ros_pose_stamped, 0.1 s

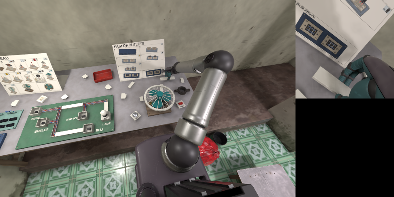R 673 -173 864, 0 0 -100, 100 -2 0, 22, tips 15 26 124, 24 63 125, 6 62 125, -10 40 60, -21 40 54. Base. Camera 12 137 1608, 54 -11 -84, -20 -98 0
pose: {position: {x: 0.6728, y: -0.1730, z: 0.8641}, orientation: {x: -0.713, y: -0.702, z: 0.001, w: 0.002}}
gripper: {position: 0.0218}
thumb: {thumb_x: 0.0154, thumb_y: 0.0258, thumb_z: 0.1243}
index: {index_x: 0.0238, index_y: 0.0631, index_z: 0.1252}
middle: {middle_x: 0.0063, middle_y: 0.0621, middle_z: 0.1255}
ring: {ring_x: -0.0096, ring_y: 0.0403, ring_z: 0.0597}
little: {little_x: -0.0211, little_y: 0.0401, little_z: 0.0540}
base: {forward: 0.0000, left: 0.0000, turn_left: 0.000}

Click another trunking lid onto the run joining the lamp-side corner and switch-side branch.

pose: {position: {x: 0.6587, y: -0.0950, z: 0.8752}, orientation: {x: -0.712, y: -0.702, z: 0.013, w: 0.011}}
gripper: {position: 0.0068}
thumb: {thumb_x: 0.0154, thumb_y: 0.0398, thumb_z: 0.1213}
index: {index_x: 0.0227, index_y: 0.0571, index_z: 0.1232}
middle: {middle_x: 0.0063, middle_y: 0.0551, middle_z: 0.1225}
ring: {ring_x: -0.0096, ring_y: 0.0413, ring_z: 0.0567}
little: {little_x: -0.0211, little_y: 0.0411, little_z: 0.0520}
